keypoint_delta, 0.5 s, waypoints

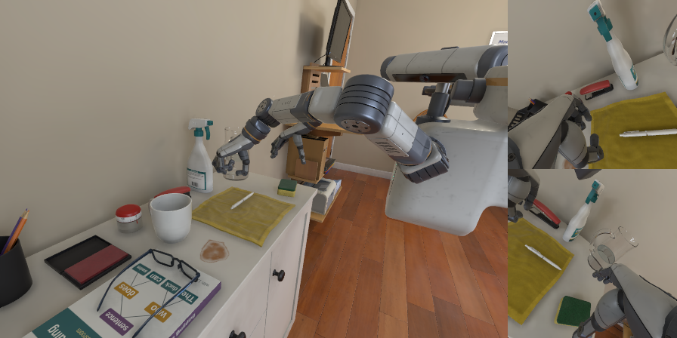R 136 253 840, 0 100 0, -87 0 49, 96, tips 15 -12 123, 21 106 124, 4 106 125, -13 107 122, -28 104 102. L -55 269 673, 0 100 1, 99 0 -11, 14, tips 17 -26 106, 17 -67 107, 6 -43 74, -10 -40 66, -21 -39 59. Camera 396, 2 34 94, 100 -5 0

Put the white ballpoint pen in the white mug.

R500500500 L513593536501501487501501516t501500500i500499500m500500500r500500500l500500501
